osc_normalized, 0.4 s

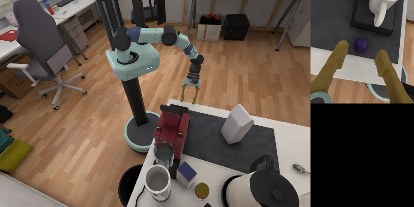R 324 223 76, 46 -48 -75, -72 -69 0, 49. Camera 768 -126 726, -61 21 -77, 42 90 -9

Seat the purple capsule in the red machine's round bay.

[0.060, -0.079, -0.086, 0.000, 0.000, 0.000, 0.02]
